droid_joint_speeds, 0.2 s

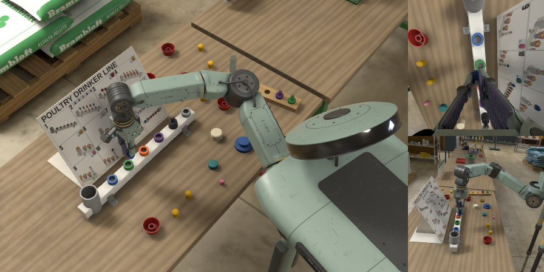R joints 16 112 -84 87 -68 97 -25, 688 274 153, 0 -1 -100, 99 15 0, 11. Torso joints 590. Base. Camera -265 661 1528, 50 -35 -79, -58 -82 0

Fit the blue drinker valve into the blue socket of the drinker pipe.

[-0.59, -0.06, -0.15, -0.39, -0.09, -0.01, -0.10, 0.95, 0.000, 0.000, 0.000, 0.00]
